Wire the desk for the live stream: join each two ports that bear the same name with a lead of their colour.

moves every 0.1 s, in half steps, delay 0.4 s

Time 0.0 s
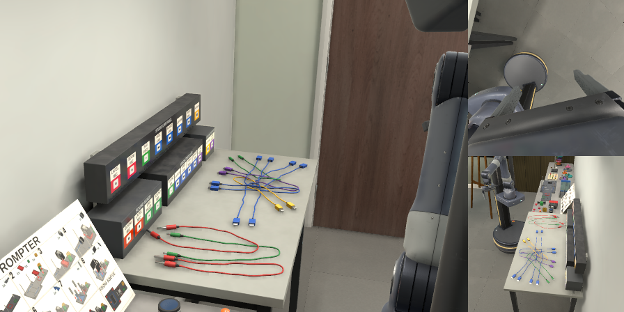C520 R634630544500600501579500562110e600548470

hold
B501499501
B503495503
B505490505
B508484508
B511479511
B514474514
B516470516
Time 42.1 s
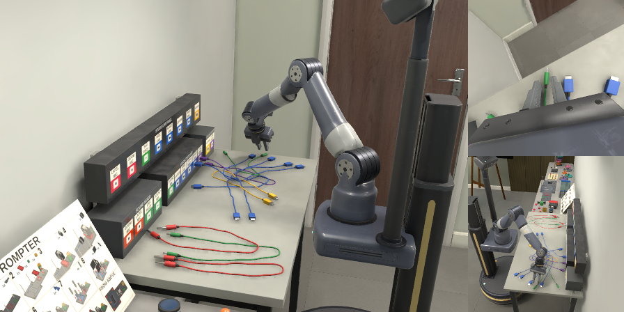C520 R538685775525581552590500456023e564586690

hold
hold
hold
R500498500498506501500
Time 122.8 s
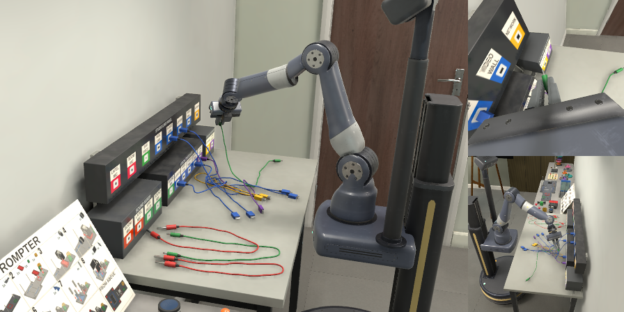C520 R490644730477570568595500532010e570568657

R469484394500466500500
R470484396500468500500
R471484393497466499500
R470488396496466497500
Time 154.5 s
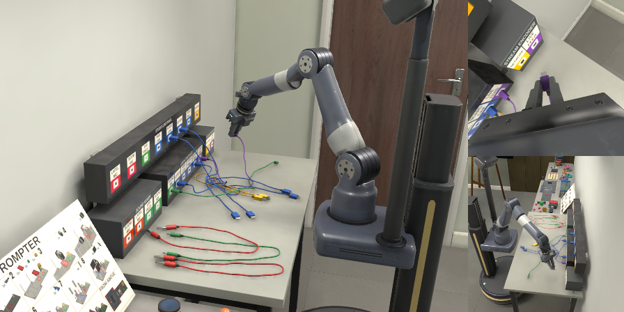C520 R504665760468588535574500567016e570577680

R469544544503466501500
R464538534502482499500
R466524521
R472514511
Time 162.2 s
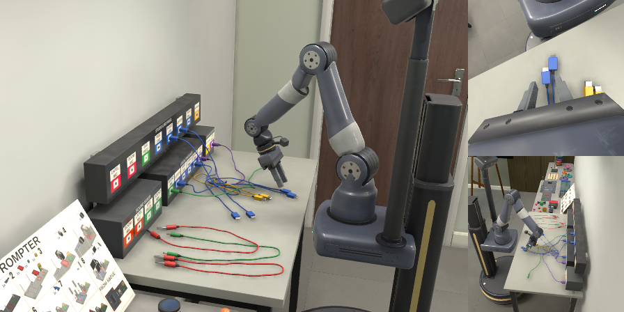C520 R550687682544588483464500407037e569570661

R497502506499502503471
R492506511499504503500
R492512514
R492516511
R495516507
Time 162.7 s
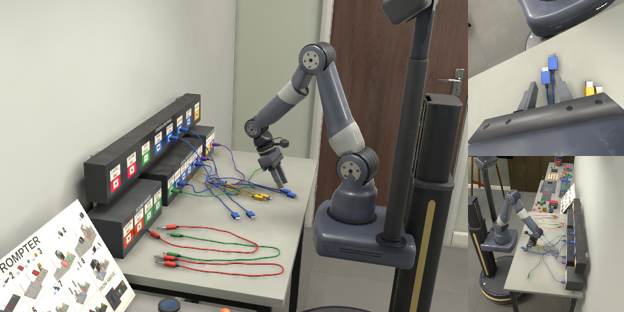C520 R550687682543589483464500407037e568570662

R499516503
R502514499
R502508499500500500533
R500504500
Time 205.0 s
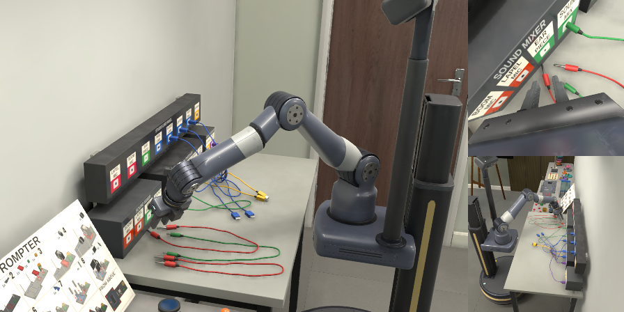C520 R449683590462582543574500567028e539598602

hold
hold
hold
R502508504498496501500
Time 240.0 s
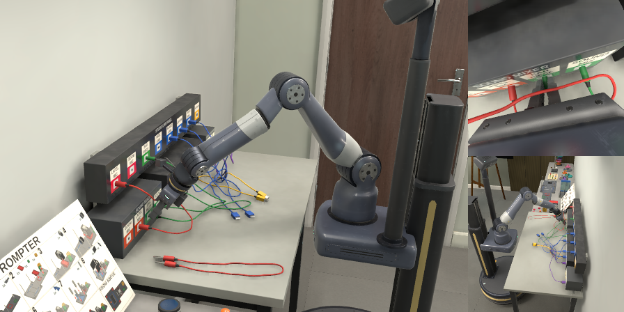C520 R443683605443581513523500597010e542587618

R504498500
R504498500500500500500
hold
hold
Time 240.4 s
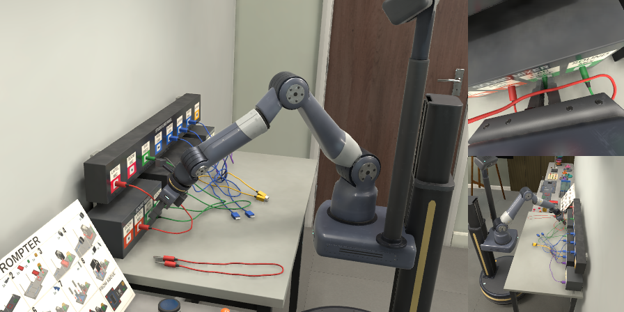C520 R443683605443581513523500597010e542586618

hold
R504498500500500500513
R504498500
hold
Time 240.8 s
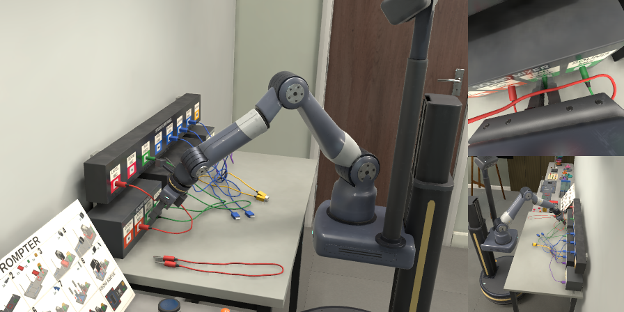C520 R443683605443581514523500597010e542586618

hold
R504492503
R507480501
R514460497500500500490
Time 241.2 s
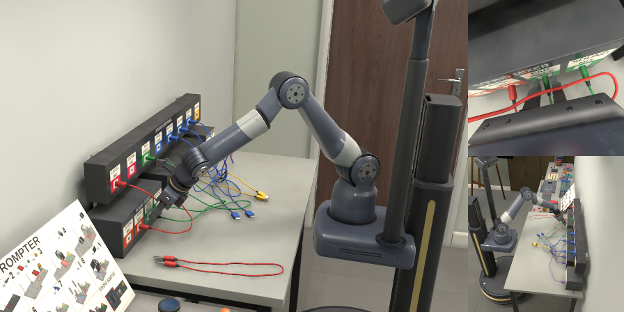C520 R444683605443581514523499597023e543586618

R522434495
R528414494
R532404492500498500500
R535402485
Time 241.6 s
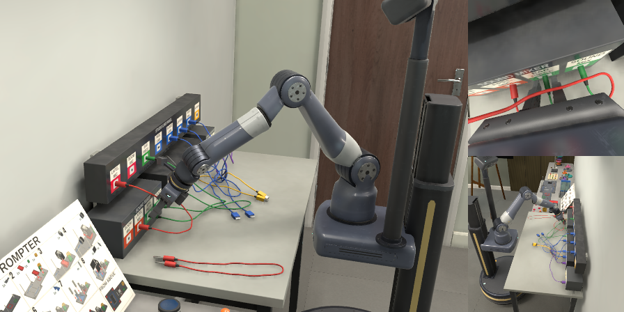C520 R445680605443581514523499597023e544585618

R536400478500498500500
R536406466
R538412457499498498500
R541426441499496498500
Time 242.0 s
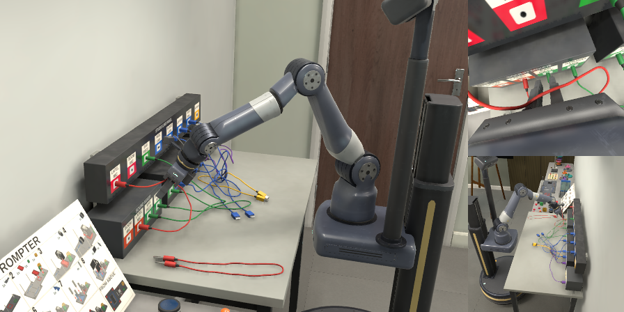C520 R450664603443581513522499598016e553577620

R539444426
R536468412500498500500
R531496403500496500500
R524528407
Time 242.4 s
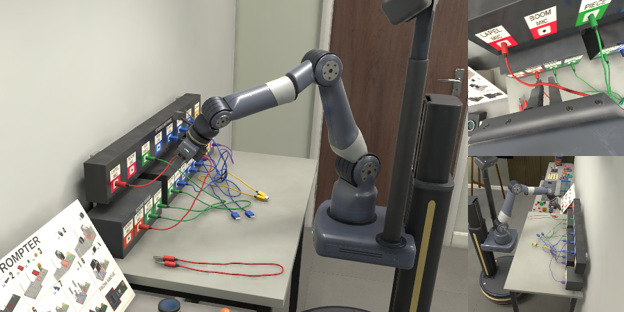C520 R459642594443581512520500598013e565570621

R517556418498498501500
R507576434498496501500
R500590454
R494596472
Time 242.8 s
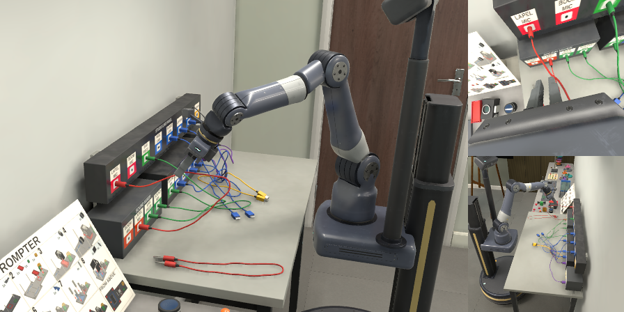C520 R467637575443582511518500598013e569569615

R490604482499496498500
R489602492499496498507
R487594498498498501500
R489582501
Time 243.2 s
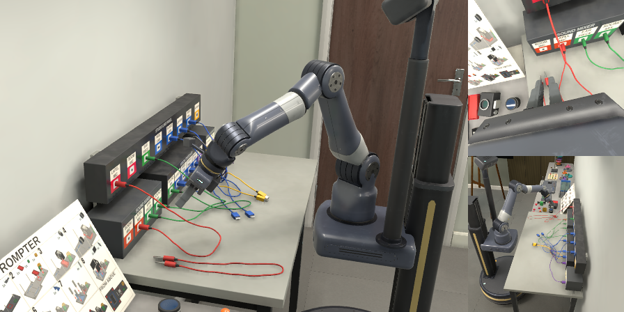C520 R468655562443581510516500599013e564575606

R490568503
R495546503
R496530502
R499514503
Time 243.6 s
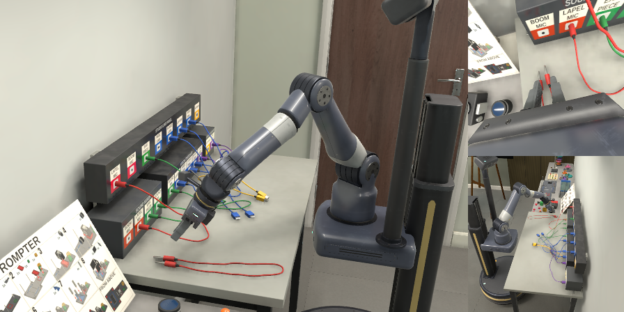C520 R465677559443582508514500599020e556583600

hold
hold
hold
hold
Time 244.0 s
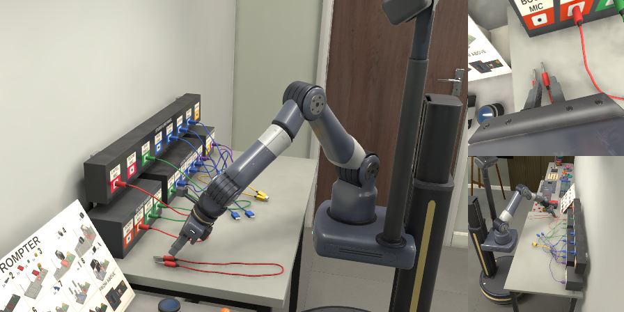C520 R463686560443582508514500599020e551588597

hold
R496508500
R491518500
R490524503
R493522504
R495516503
R496508502
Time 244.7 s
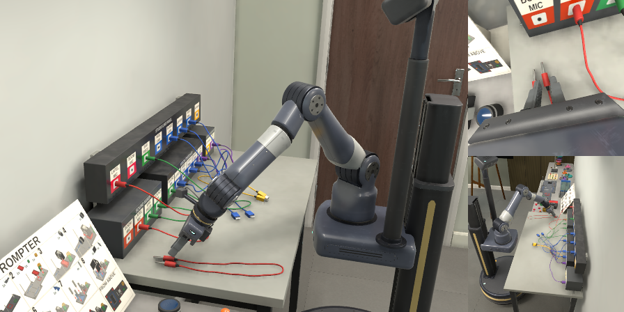C520 R463687560443582508514500599020e551589596

R498502501
R499502503500500500480
R501502502
hold
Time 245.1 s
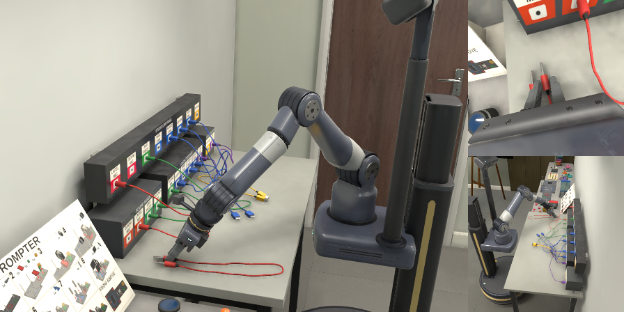C520 R461692560443582508514500599020e548592595

hold
hold
hold
R501488502
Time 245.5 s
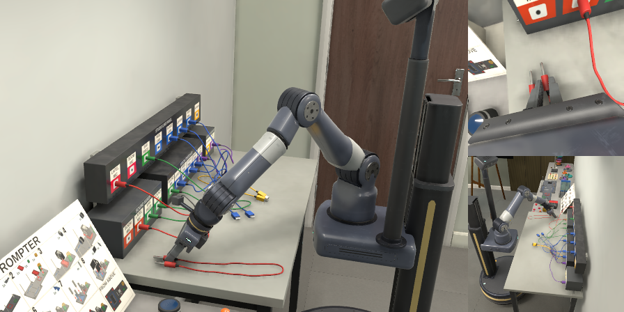C520 R461693560443582508514500599013e548593595

R499472503
R494446506500504500500
R488432511500508500500
R472448520500510500500
R456478528500512500500
R448502526
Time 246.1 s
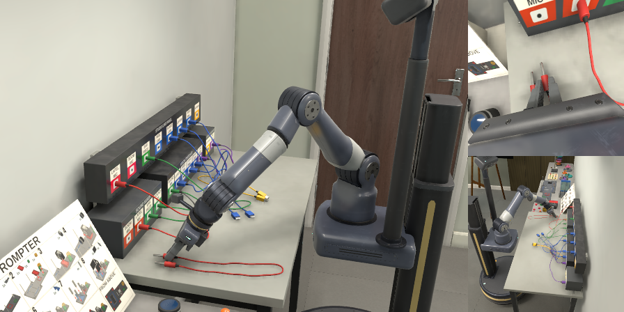C520 R460690560443582508514500599013e549591596

R450512521
R464510513
R477506508
R490502503
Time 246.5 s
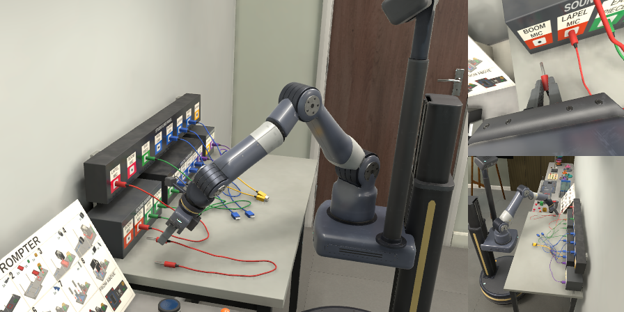C520 R454680564444582512521500598013e548590598

hold
hold
hold
hold
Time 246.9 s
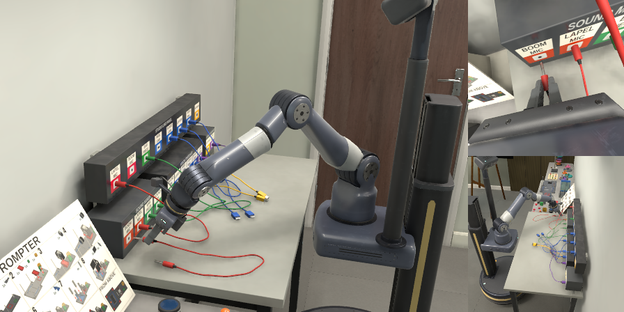C520 R446683567444582513522500598012e542596599

hold
hold
R499500503
R497502504498502501500
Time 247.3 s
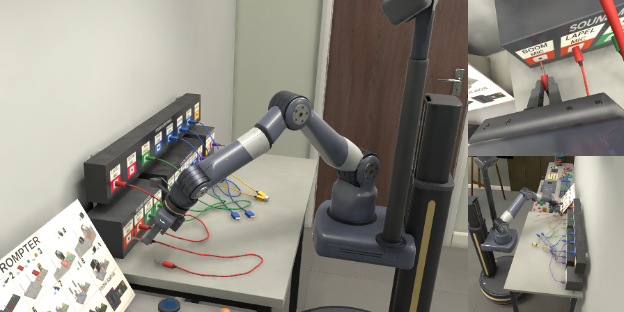C520 R445683567444582513522500598012e542596599

R493502504
R490500503
R485498506
R481496508
R481498508
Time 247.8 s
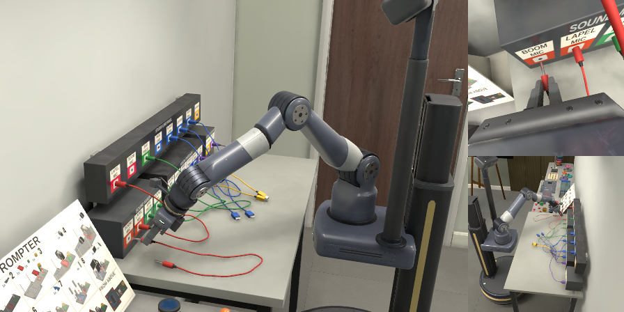C520 R445683567444582513523501597013e542596599

R481498506
R481498506
R479498507
R479498507502500504500
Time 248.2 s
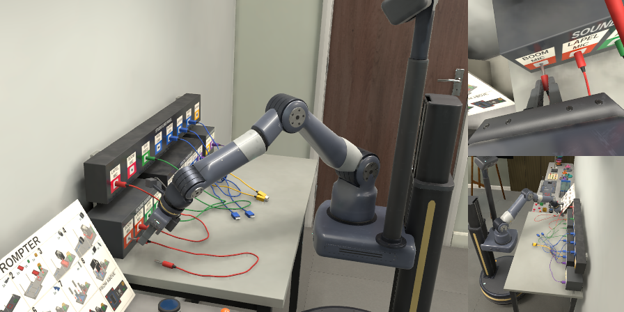C520 R441683568444582512523501597013e540598599

R476498506501498506500
R474498507501498506500
R473498508501500506500
R470498507
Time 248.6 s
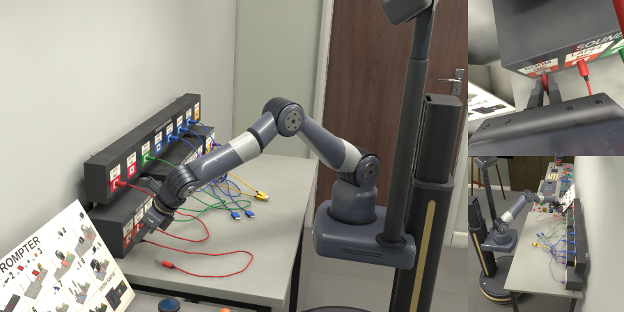C520 R437683569444582513523501597013e538601599

R472498506500498509500
R472498506499498510500
hold
R474498507
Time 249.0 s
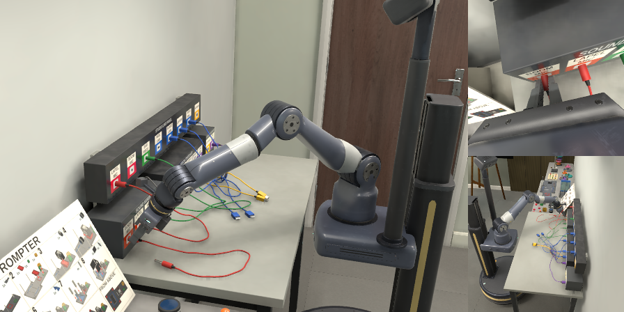C520 R435683569444582514523500597013e536604599

R489498504500500504500
R503498501501500502500
R504498500
hold
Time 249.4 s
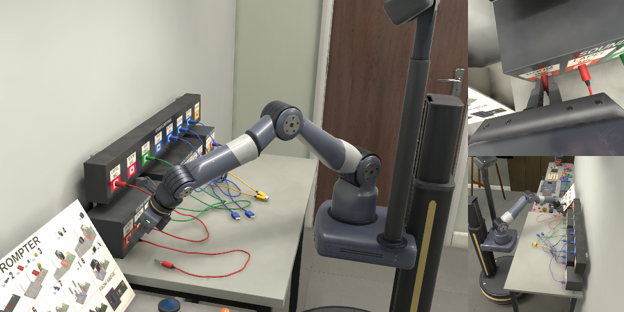C520 R435683569444582514523500597013e536604599

hold
hold
hold
hold
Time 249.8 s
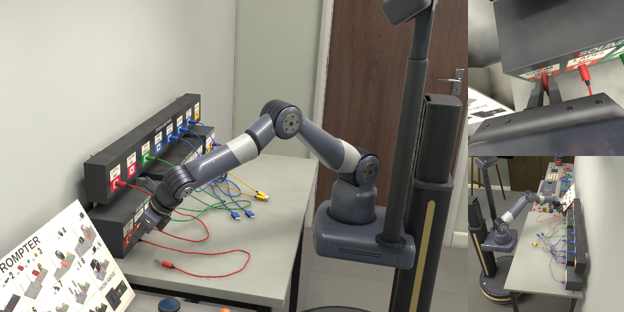C520 R435683569444581514523499597013e537603599

R504498500500500500513
hold
hold
hold
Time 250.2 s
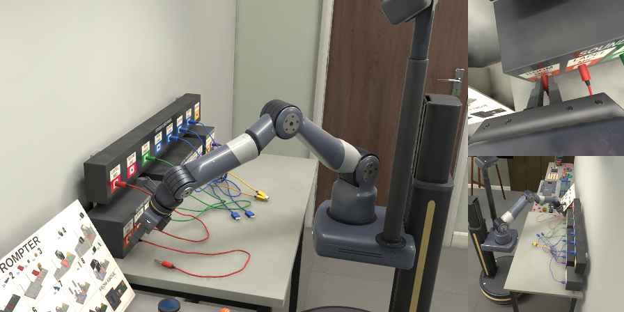C520 R435683569443581514523499597013e537603599

R503496501
R509486500
R519474497500500500487
R535454490
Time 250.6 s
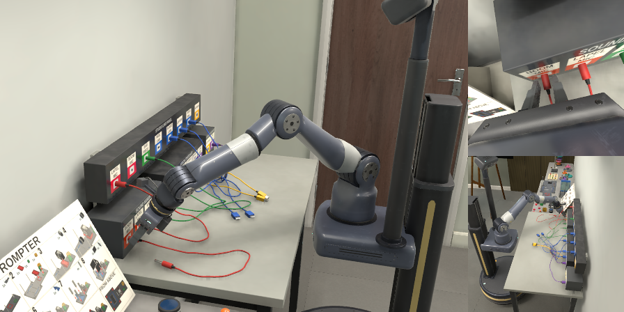C520 R436683569443581514523499597026e537603599

R552442483
R568444474
R575462466
R575492459499500498500
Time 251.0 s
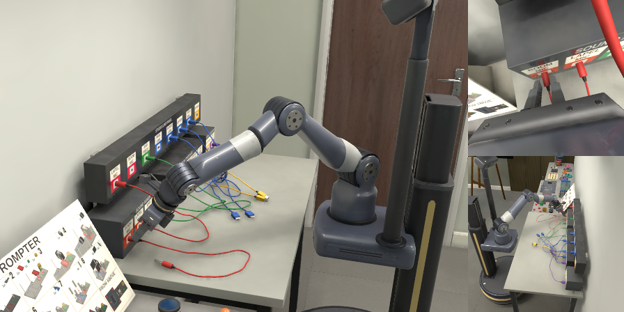C520 R438680568444581514523499597015e539600599

R573520453497500499515
R562544455
R548554462
R526556477
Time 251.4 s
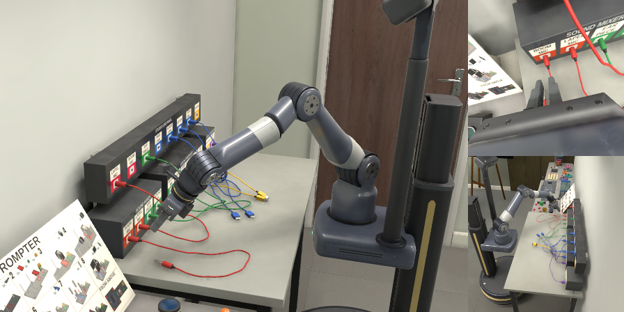C520 R453670562443581514523500597013e548590599

R507546492
R497534499
R496518502
R499508503
